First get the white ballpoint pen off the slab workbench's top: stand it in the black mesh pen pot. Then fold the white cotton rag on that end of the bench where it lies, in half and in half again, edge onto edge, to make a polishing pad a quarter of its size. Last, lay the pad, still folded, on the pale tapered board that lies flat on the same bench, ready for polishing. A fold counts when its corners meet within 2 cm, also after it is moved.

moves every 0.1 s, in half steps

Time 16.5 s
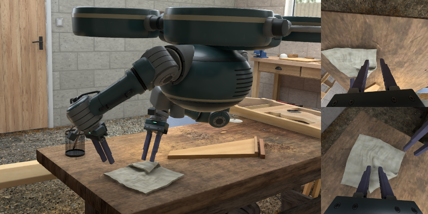C512 R493622581479588458410500545023e558585615 L458624580534591524429509570032e451564512

R502500498
hold
hold
R500508500500500500510 L500508500
R500518502 L500518500
R500530502 L502528500
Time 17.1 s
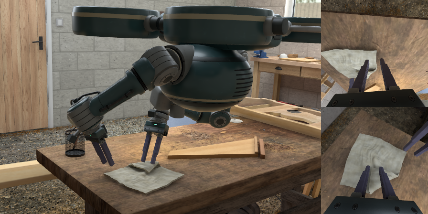C512 R493625582479588458410500545032e559585614 L458626580534591524429509570032e451565512

R500536500 L500536500
R500538500 L500538500
R500534500 L500534500
R500524500 L500524500
R500512500 L500514500
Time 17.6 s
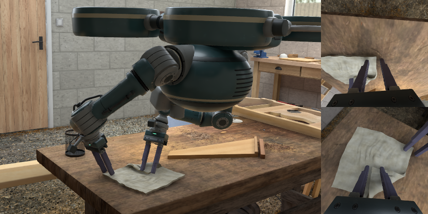C512 R493633581479588458410500544033e561586613 L458634580535591524429509570032e453568514

R500504500 L500506500
R500502500
hold
hold
R500500500500500500468 L500502500500500500468
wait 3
